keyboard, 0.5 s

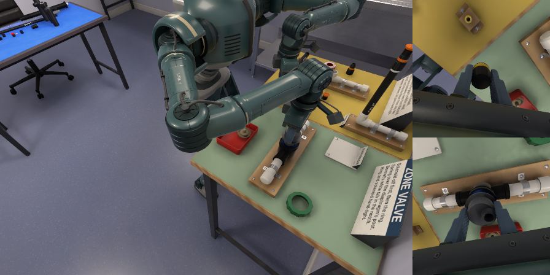R 230 520 431, 3 100 4, -60 5 -80, 43. L 248 526 671, 0 100 0, -7 0 -100, 29. Base. Camera 638, -4 77 63, 100 6 0

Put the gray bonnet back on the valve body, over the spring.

R> f11 i2 l1 x10 L> x29
